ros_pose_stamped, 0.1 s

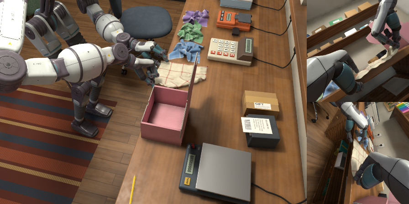R 600 -152 784, 54 -17 -82, 30 95 -1, 0, tips 14 53 152, 29 59 154, 9 55 79. L 562 51 755, 82 -1 -58, -58 1 -82, 21, tips 21 -29 153, 22 -87 155, 9 -54 93. Base. Camera 1005 -1024 1743, -28 60 -75, 91 42 0
right_pose: {position: {x: 0.5996, y: -0.1521, z: 0.7837}, orientation: {x: 0.143, y: 0.943, z: -0.048, w: 0.295}}
right_gripper: {position: 0.0000}
right_thumb: {thumb_x: 0.0144, thumb_y: 0.0532, thumb_z: 0.1517}
right_index: {index_x: 0.0290, index_y: 0.0593, index_z: 0.1536}
right_middle: {middle_x: 0.0088, middle_y: 0.0554, middle_z: 0.0787}
left_pose: {position: {x: 0.5618, y: 0.0513, z: 0.7552}, orientation: {x: -0.622, y: 0.634, z: -0.327, w: 0.324}}
left_gripper: {position: 0.0214}
left_thumb: {thumb_x: 0.0212, thumb_y: -0.0288, thumb_z: 0.1530}
left_index: {index_x: 0.0225, index_y: -0.0871, index_z: 0.1547}
left_middle: {middle_x: 0.0087, middle_y: -0.0542, middle_z: 0.0928}
base: {forward: 0.0000, left: 0.0000, turn_left: 0.000}

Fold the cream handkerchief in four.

right_pose: {position: {x: 0.5994, y: -0.1522, z: 0.7834}, orientation: {x: 0.143, y: 0.943, z: -0.048, w: 0.295}}
right_gripper: {position: 0.0002}
right_thumb: {thumb_x: 0.0229, thumb_y: 0.0693, thumb_z: 0.1462}
right_index: {index_x: 0.0285, index_y: 0.0445, index_z: 0.1467}
right_middle: {middle_x: 0.0088, middle_y: 0.0554, middle_z: 0.0786}
left_pose: {position: {x: 0.5609, y: 0.0509, z: 0.7512}, orientation: {x: -0.622, y: 0.634, z: -0.327, w: 0.324}}
left_gripper: {position: 0.0216}
left_thumb: {thumb_x: 0.0213, thumb_y: -0.0286, thumb_z: 0.1530}
left_index: {index_x: 0.0217, index_y: -0.0872, index_z: 0.1546}
left_middle: {middle_x: 0.0087, middle_y: -0.0543, middle_z: 0.0931}
base: {forward: 0.0000, left: -0.0001, turn_left: 0.000}
